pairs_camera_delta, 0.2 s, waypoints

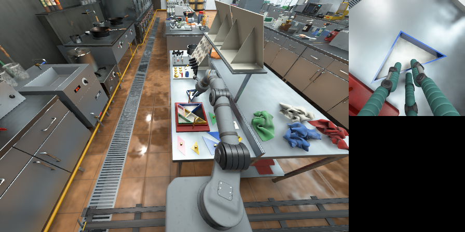R 188 -198 1051, -17 23 96, 13 -96 25, 28. Base. Camera 1510, 0 -66 -75

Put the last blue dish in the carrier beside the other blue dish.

position x=+0 y=-1 z=+2 rotation rx=+0.3 ry=+0.1 rz=+0.0 | base forward=+0 left=+0 turn_left=+0.0
